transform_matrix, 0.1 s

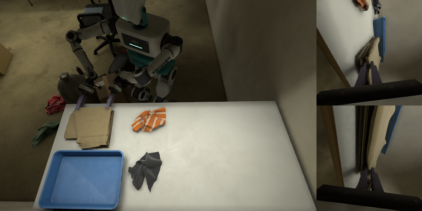R 646 -220 872, 94 10 -32, 30 17 94, 12. L 541 -35 873, 94 10 -32, 30 16 94, 12. Base. Camera 814 584 1869, -40 -27 -88, -48 87 -5
right matrix: -0.150 0.297 0.943 0.646 0.980 0.172 0.102 -0.220 -0.131 0.939 -0.317 0.872; gripper: 0.012
left matrix: -0.148 0.303 0.941 0.541 0.981 0.163 0.102 -0.035 -0.123 0.939 -0.321 0.873; gripper: 0.012
base: 0.000 0.000 0.000

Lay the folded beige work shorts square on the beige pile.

right matrix: -0.150 0.295 0.944 0.646 0.980 0.173 0.101 -0.220 -0.133 0.940 -0.315 0.875; gripper: 0.024
left matrix: -0.147 0.301 0.942 0.541 0.981 0.165 0.101 -0.035 -0.125 0.939 -0.319 0.875; gripper: 0.024
